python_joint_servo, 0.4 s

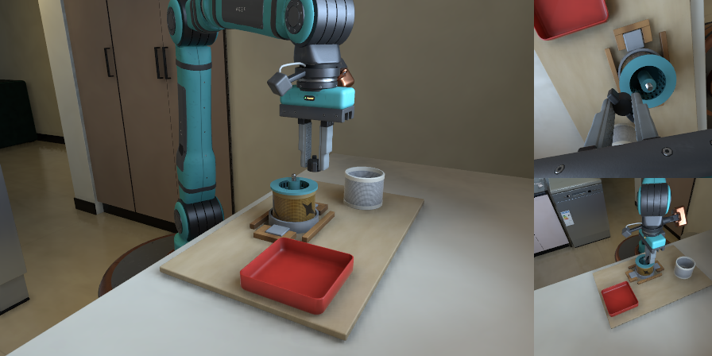R joints 35 3 94 0 83 -117, 573 -359 134, -1 0 -100, -99 14 1, 22. Camera 775 -963 321, -41 85 -32, 90 43 -2
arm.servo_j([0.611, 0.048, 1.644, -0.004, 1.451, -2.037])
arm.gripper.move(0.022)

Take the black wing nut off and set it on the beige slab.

arm.servo_j([0.577, 0.116, 1.633, 0.001, 1.387, -1.281])
arm.gripper.move(0.013)
